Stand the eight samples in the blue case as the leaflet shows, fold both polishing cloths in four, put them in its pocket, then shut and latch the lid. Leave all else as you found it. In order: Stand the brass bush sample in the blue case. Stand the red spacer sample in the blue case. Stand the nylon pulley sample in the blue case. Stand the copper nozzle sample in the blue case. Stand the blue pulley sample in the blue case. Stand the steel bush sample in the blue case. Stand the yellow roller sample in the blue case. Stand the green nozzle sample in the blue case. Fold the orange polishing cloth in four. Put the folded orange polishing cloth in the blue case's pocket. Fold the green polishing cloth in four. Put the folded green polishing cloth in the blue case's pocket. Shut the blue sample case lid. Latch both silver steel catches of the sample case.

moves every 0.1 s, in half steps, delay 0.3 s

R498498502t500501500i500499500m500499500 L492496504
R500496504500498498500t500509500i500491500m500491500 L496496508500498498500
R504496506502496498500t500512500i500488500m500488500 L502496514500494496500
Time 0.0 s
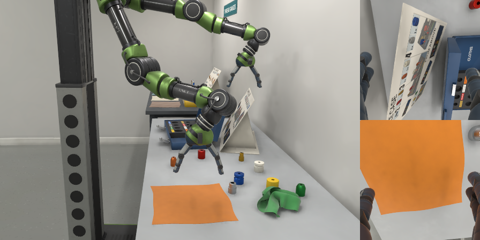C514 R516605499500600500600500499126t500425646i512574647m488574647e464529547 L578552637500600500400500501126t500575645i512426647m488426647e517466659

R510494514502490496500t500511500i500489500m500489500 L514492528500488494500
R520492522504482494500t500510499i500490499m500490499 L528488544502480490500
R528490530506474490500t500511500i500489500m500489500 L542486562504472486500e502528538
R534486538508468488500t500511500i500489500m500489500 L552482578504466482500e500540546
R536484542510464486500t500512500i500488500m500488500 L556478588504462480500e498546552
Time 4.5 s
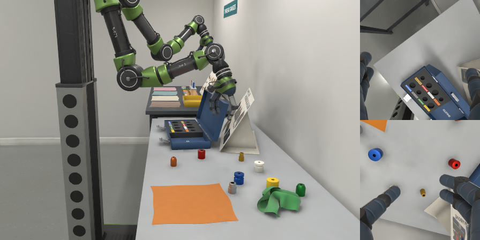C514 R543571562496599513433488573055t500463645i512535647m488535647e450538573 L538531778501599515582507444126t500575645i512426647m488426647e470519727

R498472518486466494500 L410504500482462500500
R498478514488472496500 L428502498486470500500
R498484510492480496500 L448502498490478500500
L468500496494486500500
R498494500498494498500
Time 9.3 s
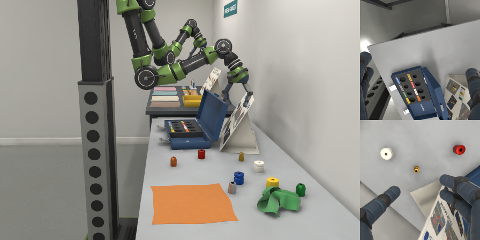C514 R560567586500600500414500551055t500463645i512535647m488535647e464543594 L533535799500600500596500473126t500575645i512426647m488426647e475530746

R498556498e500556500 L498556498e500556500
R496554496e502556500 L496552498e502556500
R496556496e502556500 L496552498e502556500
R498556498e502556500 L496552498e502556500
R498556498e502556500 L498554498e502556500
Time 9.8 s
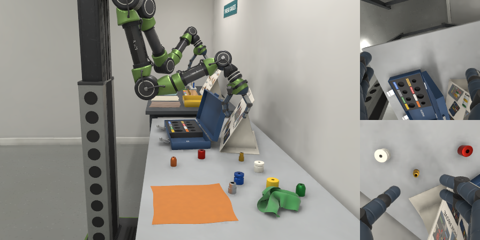C514 R561580586500600500414500551055t500463645i512535647m488535647e464554594 L533548799499600500596501473126t500575645i512426647m488426647e475542745

R498554498e502556500 L498554498e502556500
R498554498e502556500 L498554498e502556500
R498552498e502556500 L498552498e502556500
R498548498e504556500 L498546498e504554504
R498536498e506548500 L498534498e506544506
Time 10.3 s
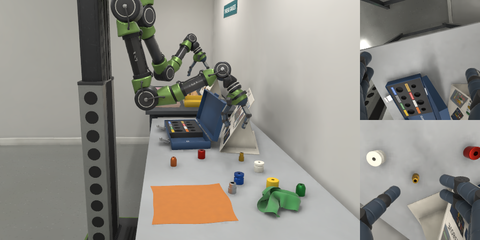C514 R561591586500600500414500551055t500463645i512535647m488535647e464565594 L533559799500600500596501474126t500575645i512426647m488426647e475553745

hold
hold
hold
hold
R500504500t500505500i500495500m500495500
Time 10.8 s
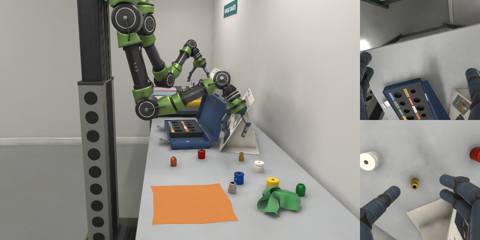C514 R561599586500600500414500551055t500463645i512535647m488535647e464573594 L533567799500600500596501473126t500575645i512426647m488426647e475561746

R504510504
R514522510t500505500i500495500m500495500
R520532516t500505500i500495500m500495500
R528542522t500509498i500493499m500493499
R532550526t500502500i500498500m500498500
R534556526t500509498i500493499m500493499
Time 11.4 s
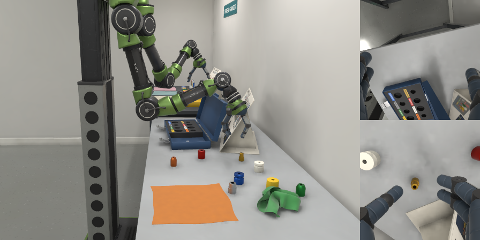C514 R562601587500600500414500551046t500468645i512531647m488531647e465573594 L533567799500600500596501473126t500575645i512426647m488426647e475561746

R532560524t500498501i500501500m500501500
R526564520
R518568514
R510566508
R504560504
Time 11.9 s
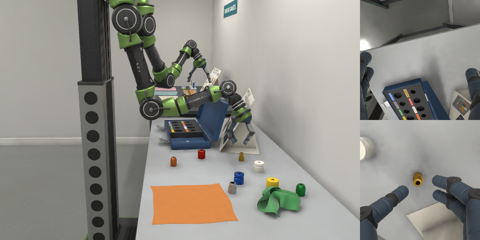C514 R569612592499600500414500551033t500475645i512525646m488525646e469572596 L533567799500600500596501473126t500575645i512426647m488426647e475561746

R500546500
R498532500
R498518498
R498508498
hold
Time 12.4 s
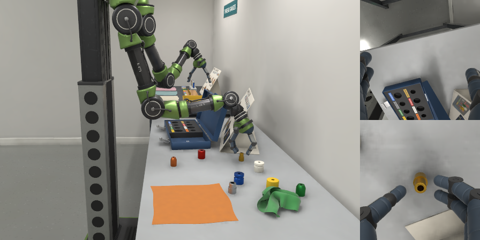C514 R571624594499600500414500551039t500472645i512527646m488527646e470572596 L533567799500600500596501473126t500575645i512426647m488426647e475561746

hold
hold
Rt500505500i500496500m500496500
hold
Rt500505500
Rt500505500i500496500m500496500
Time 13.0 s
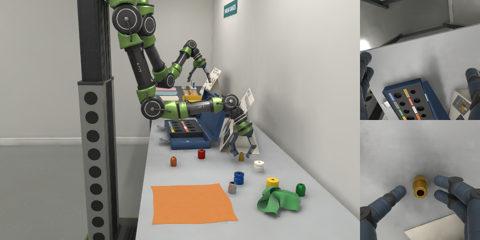C514 R571625594500600500414500551038t500472645i512527646m488527646e469572596 L533567799500600500596501473126t500575645i512426647m488426647e475561746

Rt500505500i500496500m500496500
Rt500505500
Rt500505500i500496500m500496500
Rt500505500i500496500m500496500
Rt500505500
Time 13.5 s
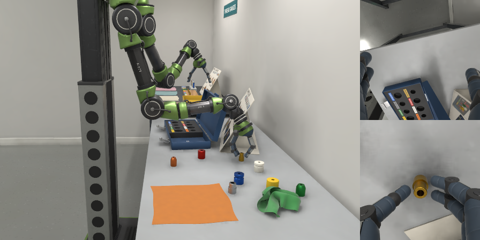C514 R571625594500600500414500551024t500480645i512521646m488521646e469572596 L533567799500600500596501473126t500575645i512426647m488426647e475561746

Rt500505500i500496500m500496500
Rt500505500i500496500m500496500
Rt500505500
Rt500500499i500496501m500496501
Rt500504498i500498499m500498499
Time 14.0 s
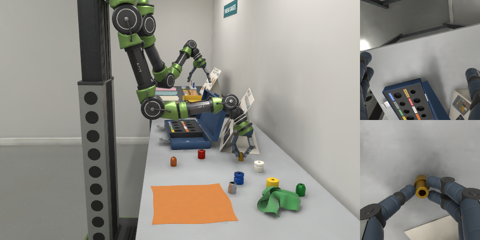C514 R571625594500600500414500551011t500487646i512516646m488515646e469572596 L533567799500600500596501473126t500575645i512426647m488426647e475561746

Rt500509496i500494498m500494498
Rt500515494i500491496m500491496
Rt500515493i500489495m500489495
Rt500513494i500488495m500488495
Ri500487495m500487495
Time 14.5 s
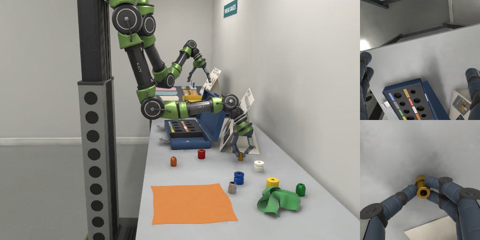C514 R571625594500600500414500551009t500490645i512515647m488515647e469572596 L533567799500600500596501473126t500575645i512426647m488426647e475561746

hold
hold
R498490498
R496476498
R494452498
R490430500
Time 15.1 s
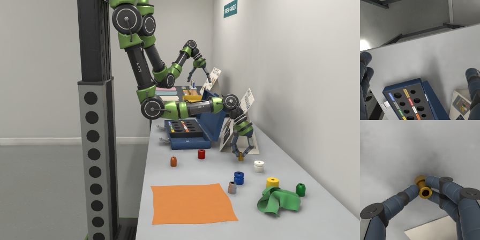C514 R571625594500600500414500551007t500491644i512515647m488515647e469572596 L533567799500600500596501473126t500575645i512426647m488426647e475561746

R474412506500498500500
R454410512500496500500t500511496m500487495
R426428520500488500500
R404452529500480500500
R388474535500476500500
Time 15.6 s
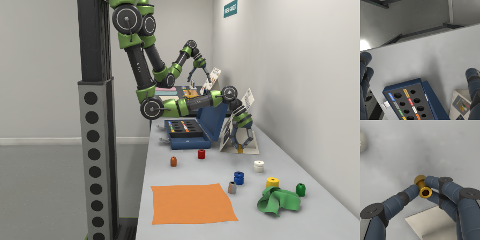C514 R567612595500600500413500550007t500491644i512515647m488515647e467573596 L533567799500600500596501473126t500575645i512426647m488426647e475561746

R382486537502474502500
R382492541502476502500
R384496543502476502500
R388496553500476500500
R392496563500474500500
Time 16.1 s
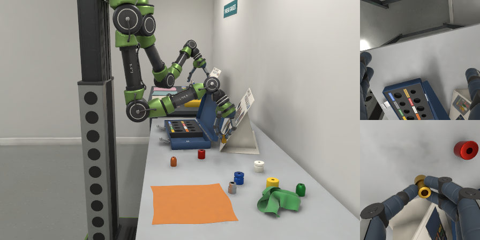C514 R547606602500600500407500536007t500490645i512514646m488514646e449575595 L533567799500600500596501473126t500575645i512426647m488426647e475561746

R402496575500474500500
R410496585502476502500
R425498594502478502500
R437498604502480502500
R453498612502480500500
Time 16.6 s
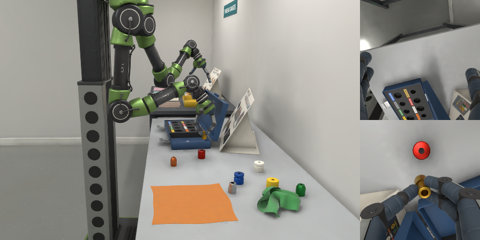C514 R525605617501600499402501518007t500490645i512514646m488514646e432574589 L533567799500600500596501473126t500575645i512426647m488426647e475561746

R463498618502482500500
R471498620502482502500
R477498622502482502500
R481498624502484502500
R481498624502484500500
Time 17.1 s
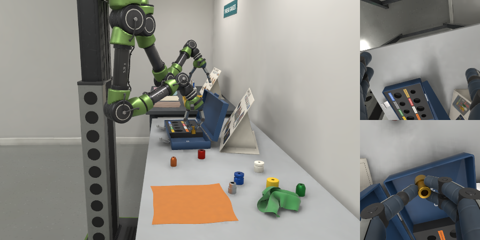C514 R517605638501600500400501506007t500490645i512514646m488514646e436575586 L533567799500600500596501473126t500575645i512426647m488426647e475561746

R483498622500484500500
R481498620502484500500
R483498612502484500500
R485498600502486500500
R486498578
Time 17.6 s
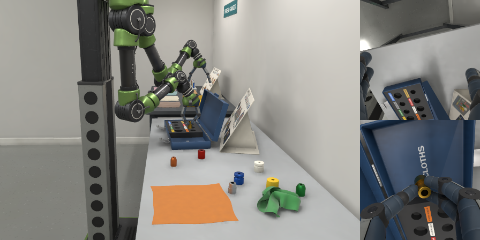C514 R514605663500600499400500495007t500490645i512514646m488514646e447575596 L533567799500600500596501473126t500575645i512426647m488426647e475561746

R490498554502492500500
R494498530
hold
hold
hold
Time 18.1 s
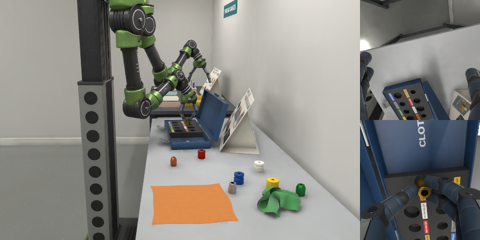C514 R512605678500600500401500488007t500490645i512514646m488514646e452575605 L533567799500600500596501473126t500575645i512426647m488426647e475561746

R498498498
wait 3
R498498506
R498498518500500502500
R500500540
R500502562498500504500t500511495i500488494m500488494
R502504584498500504500 L498498498
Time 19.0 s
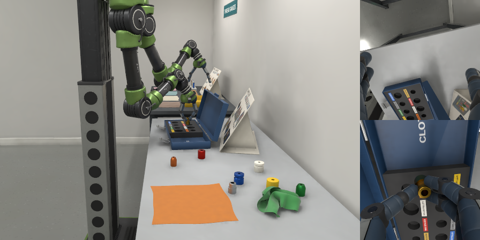C514 R512605679500600500401500487007t500490645i512514646m488514646e452574606 L533567799500600500596501473126t500575645i512426647m488426647e475561746

R503504598498500506500
R503504606500502506500
R503504608500500506500
R503504610500500506500
R503504610500500506500
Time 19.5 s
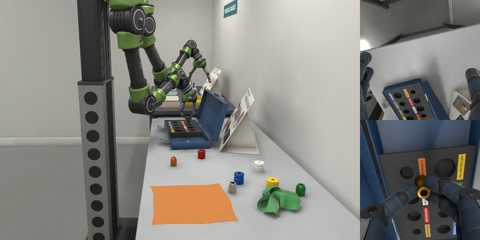C514 R513606694497600499401497487007t500489645i512513645m488513646e459571620 L533567799500600500596501474126t500575645i512426647m488426647e475561746

R503504612
R503504610500500506500
R503504610500500506500
R501508608500500506500
R501520590
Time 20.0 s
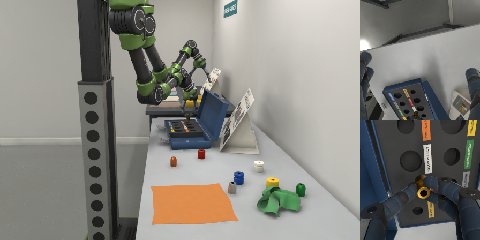C514 R514608717493600498401493488007t500489645i512513645m488513645e465561639 L533567799500600500596501473126t500575645i512426647m488426647e475561746

R500534566
R500538538
R498534516502500500500
hold
hold
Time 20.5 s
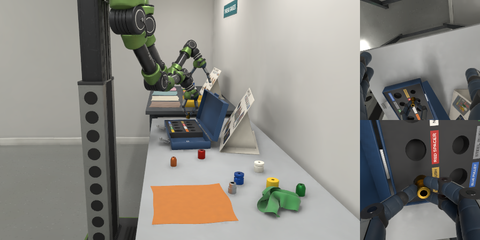C514 R514612735489599497401489488007t500489645i512513645m488513645e470548655 L533567799500600500596501474126t500575645i512426647m488426647e475561745

R498502498
hold
hold
hold
hold
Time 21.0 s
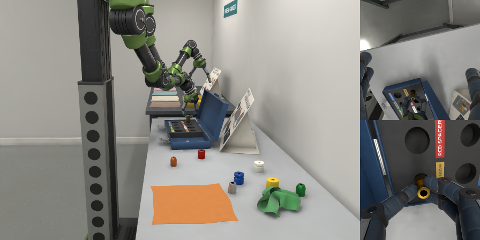C514 R514616737489599498401489488007t500489645i512513645m488513645e470547656 L533567799500600500596501473126t500575645i512426647m488426647e475561745

hold
hold
R498496496
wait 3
R496498498
R496502498
R496506500
R496508500
R498510498
R498510498
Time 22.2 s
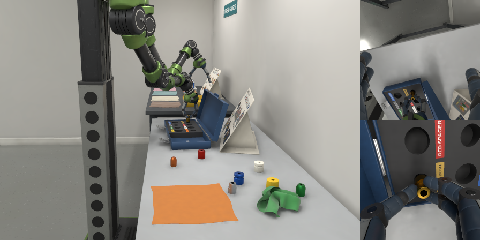C514 R514616737489599498401489488007t500489645i512513645m488513645e470548656 L533567799500600500596501473126t500575645i512426647m488426647e475561746

R498510498
R498510498
R498510498
R498510498i500490496m500489496
R498510496
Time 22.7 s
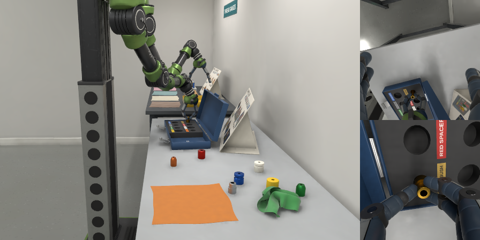C514 R514619737489599498401489488007t500489645i512513645m488513645e471547657 L533567799500600500596501473126t500575645i512426647m488426647e475561745

hold
R498502498
R498500498
hold
hold
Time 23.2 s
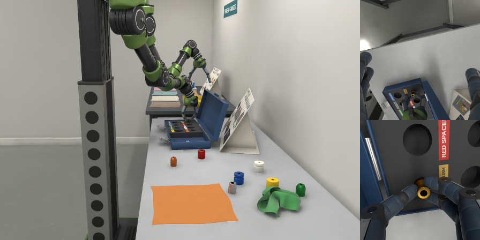C514 R514621737489599498401489488007t500489645i512513645m488513646e471547657 L533567799500600500596501473126t500575645i512426647m488426647e475561745

Rt500509496i500492497m500492496
Rt500503499i500497499m500497499
Rt500499500i500501500m500501500
Rt500498500i500502500m500502500
Rt500497500i500503500m500503500
Rt500496500i500504500m500504500
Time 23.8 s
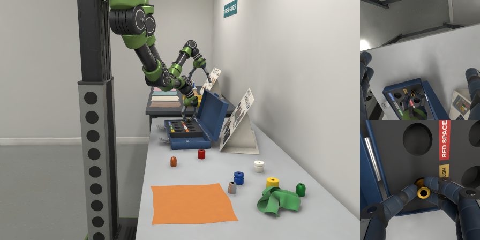C514 R514621737489599498401489488008t500489645i512514646m488514646e471546657 L533567799500600500596501473126t500575645i512426647m488426647e475561745

Rt500488500i500511500m500511500
Rm500509501
Ri500506501m500506501
Rt500495500i500500501m500501501
Rt500496500m500499500
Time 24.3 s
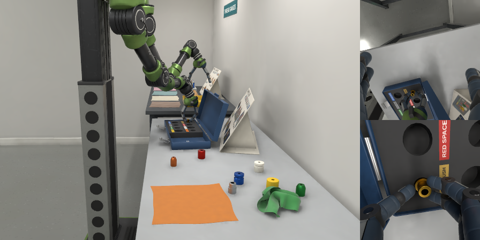C514 R514621737489599498401489488024t500481645i512522646m488521646e471546657 L533567799500600500596501473126t500575645i512426647m488426647e475561745

hold
hold
R498490496t500488500i500509500m500509500
R498476496t500484500i500512500m500512500
R498450496t500487500
R498430490t500497500
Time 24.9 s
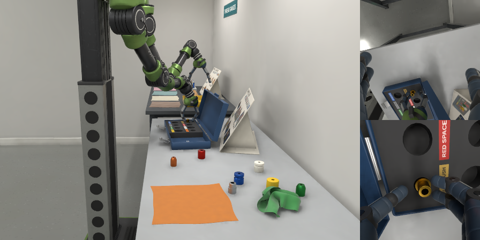C514 R514621737489599498401489488036t500472645i512525647m488525647e471547657 L533567799500600500596501473126t500575645i512426647m488426647e475561746

R500426462500504500500m500502500
R500434428500506498500t500503500
R499456398500508498500
R499476380500508498500
R501490370498508498500
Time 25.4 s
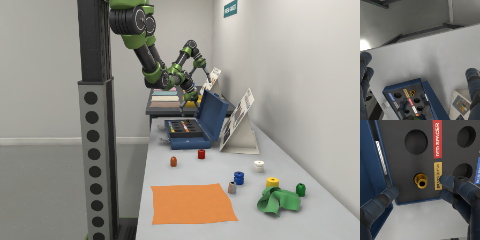C514 R514610734490599498401490489057t500462645i512535647m488535647e469552651 L533567799500600500596500473126t500575645i512426647m488426647e475561746

R501496368498510496500
R501496366498510496500
R501498366498510496500
R501498368500508496500
R501498368500510496500
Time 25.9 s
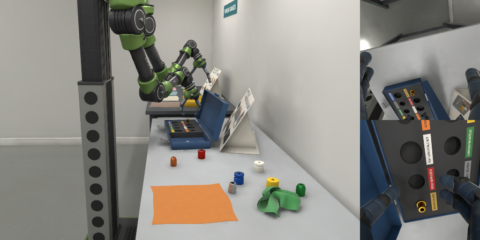C514 R515606711492600499400492495056t500463645i512536647m488536647e464566632 L533567799500600500596501473126t500575645i512426647m488426647e475561746

R501498368500510496500
R499496368498510496500
R499498368498510496500
R499498368498508496500
R501498368498508496500
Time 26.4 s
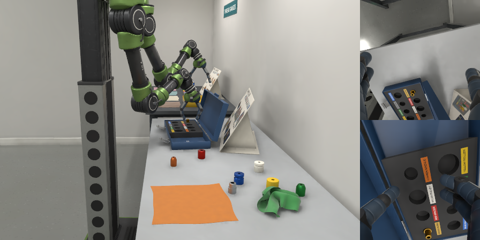C514 R515606685495600500400495501056t500463645i512536647m488536647e456573612 L533567799500600500596500473126t500575645i512426647m488426647e475561746

R501498368498510496500
R501498370500510496500
R503498370500512496500
R505498370500512496500
R507498370498514496500
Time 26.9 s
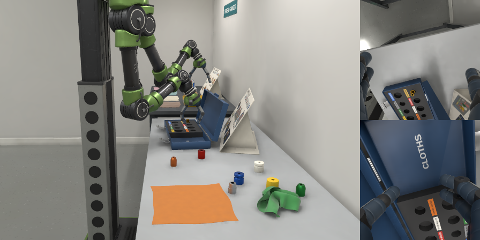C514 R516606658497600500400497508056t500463645i512536647m488536647e446576595 L533567799500600500596500473126t500575645i512426647m488426647e475561746

R511500370498520498500
R515502370500524500500
R521504372500530502500
R527506374500536504500
R533508382500540504500
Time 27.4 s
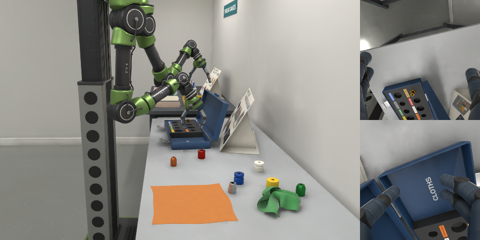C514 R517606632499600500402499518056t500463645i512536647m488536647e433574586 L533567799500600500596500473126t500575645i512426647m488426647e475561746

R533516390500542506500
R531536406500536504500
R526558424500528502500
R518578450500518502500
R508586474
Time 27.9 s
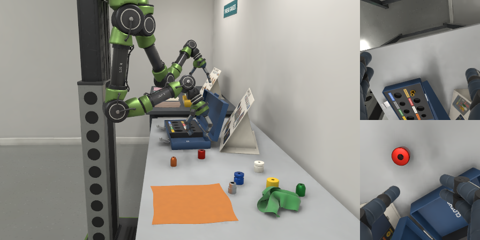C514 R523608609496600502409495542056t500463645i512536647m488536647e431574590 L533567799500600500596500473126t500575645i512426647m488426647e475561746

R502574488498504500500
R498554496
R498530498
hold
hold
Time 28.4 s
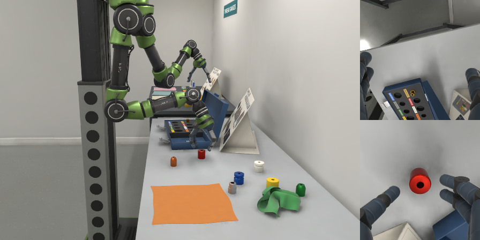C514 R526622601494600503414494551056t500463645i512536647m488536647e430574591 L533567799500600500596501473126t500575645i512426647m488426647e475561746

R498502498
hold
hold
hold
hold
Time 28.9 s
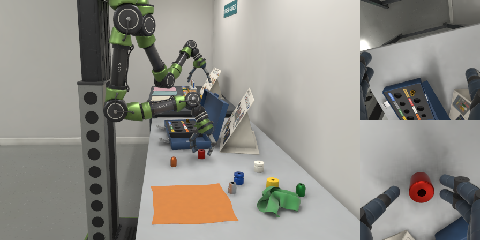C514 R526625601495600502414494551056t500463645i512536647m488536647e429574591 L533567799500600500596501473126t500575645i512426647m488426647e475561746

hold
R500500500
hold
hold
R498500498
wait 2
R498500500t500505500i500495500m500495500
R500502500
Rt500505500i500495500m500495500
R500502500t500505500i500495500m500495500
Rt500505500i500494500m500495500
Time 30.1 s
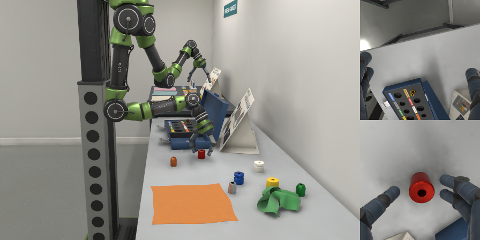C514 R526625601495600502414494551052t500465645i512534647m488534647e430574591 L533567799500600500596501473126t500575645i512426647m488426647e475561746

Rt500505500i500494500m500495500
Rt500505500i500494500m500495500
Rt500504500i500494500m500495500
Rt500504500i500494500m500495500
Rt500504501i500494500m500495500
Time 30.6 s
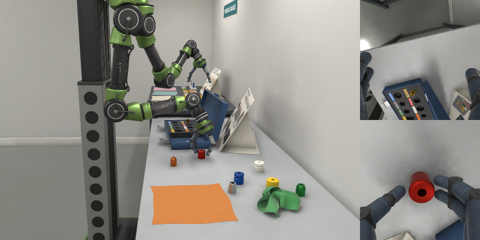C514 R526626601495600502414494551037t500472645i512526647m488527647e430574591 L533567799500600500596501473126t500575645i512426647m488426647e475561746

Rt500499500i500499499m500495500
Rt500499500i500500499m500494500
Rt500505498i500494498m500497499
Rt500512497i500491498m500495498
Rt500510497i500493498m500497498
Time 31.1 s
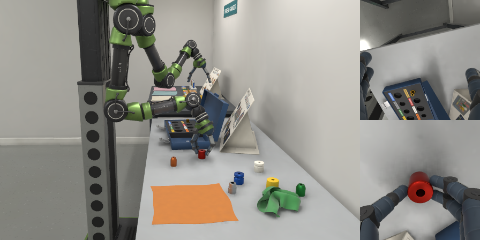C514 R526626601495600502414494551030t500474646i512522647m488520647e430574591 L533567799500600500596501473126t500575645i512426647m488426647e475561746

Rt500510497i500493498m500495498
R498496498i500492498m500494498
R498488498i500491498
R498476498
R498452498
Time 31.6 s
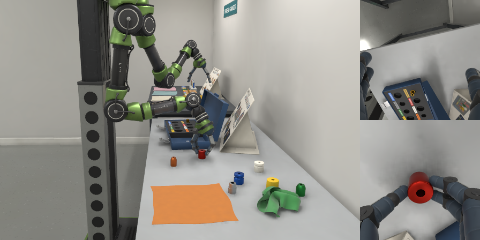C514 R526626601495600502414494551027t500477645i512521647m488520647e430574591 L533567799500600500596501473126t500575645i512426647m488426647e475561746

R498430500
R496412512500498500500t500510497i500490497m500493498
R492408528500494500500t500511497i500489497m500492498
R488426546500482498500t500512496i500488496m500491497
R484452560500470496500t500513496
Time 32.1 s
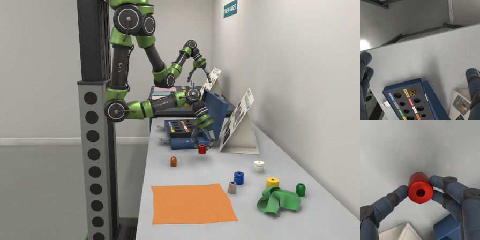C514 R526616602495600502414494551027t500477645i512521647m488520647e431574591 L533567799500600500596501473126t500575645i512426647m488426647e475561746

R480474576500462496500m500491497
R478488588500458496500
R477494602500456496500
R479496610500456494500
R479498616502458494500
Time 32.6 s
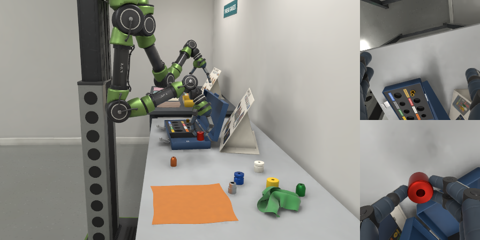C514 R524606615497600501406497534026t500477645i512521647m488520646e432575589 L533567799500600500596501473126t500575645i512426647m488426647e475561746

R481498620502462496500
R483498622502472498500
R485498624502480500500
R485498624500486502500
R487498624502490504500
